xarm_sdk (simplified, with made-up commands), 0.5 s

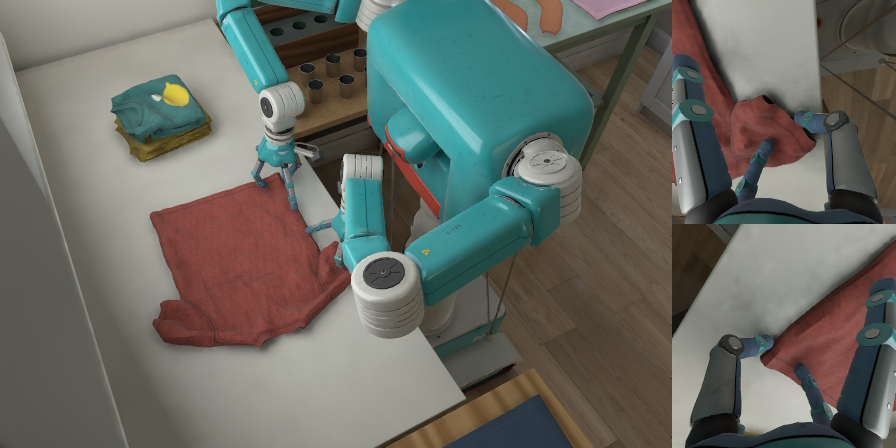R 352 -170 795, 14 0 -99, 99 3 14, 37, tips 0 -25 123, 96 0 108, 0 26 123, -96 0 108. L 293 78 795, 12 7 -99, -82 -55 -14, 37, tips 0 25 123, 96 0 109, 0 -26 123, -96 0 108. Base. Camera 626 697 1799, -27 -55 -79, -90 43 1
right.set_servo_cartesian([352.0, -170.2, 795.3, 172.1, 0.0, 91.5])
right.set_gripper_position(250)
right.move_thumb(0.0, -24.8, 122.6)
right.move_index(96.1, 0.0, 108.3)
right.move_middle(0.0, 25.7, 122.7)
right.move_ring(-96.4, 0.0, 108.5)
left.set_servo_cartesian([292.6, 78.2, 795.3, -172.0, -0.4, -56.2])
left.set_gripper_position(247)
left.move_thumb(0.0, 24.6, 122.7)
left.move_index(96.1, 0.0, 108.6)
left.move_middle(0.0, -25.5, 123.1)
left.move_ring(-96.4, 0.0, 108.4)
base.move(0.0, 0.0, 0.0)

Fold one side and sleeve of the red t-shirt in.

right.set_servo_cartesian([354.2, -170.0, 793.8, 172.1, 0.0, 91.5])
right.set_gripper_position(196)
right.move_thumb(0.0, -20.7, 122.6)
right.move_index(95.4, 0.0, 108.8)
right.move_middle(0.0, 21.7, 122.7)
right.move_ring(-95.7, 0.0, 109.0)
left.set_servo_cartesian([295.1, 79.9, 793.9, -171.9, -0.2, -56.2])
left.set_gripper_position(186)
left.move_thumb(0.0, 20.4, 123.6)
left.move_index(95.8, 0.0, 109.0)
left.move_middle(0.0, -20.5, 123.1)
left.move_ring(-96.5, 0.0, 108.2)
base.move(0.2, 0.0, 0.0)
